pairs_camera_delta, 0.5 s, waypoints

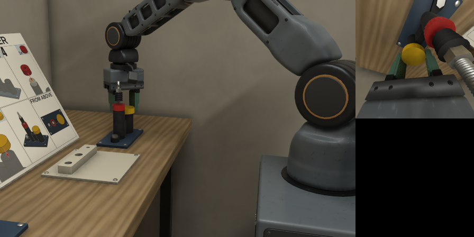R -146 -32 1061, -3 97 25, -86 11 -50, 46. Camera 318, 3 -97 -25

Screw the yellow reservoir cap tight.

position x=+12 y=+1 z=+1 rotation rx=-1.6 ry=+55.2 rz=+14.5 grip=-9
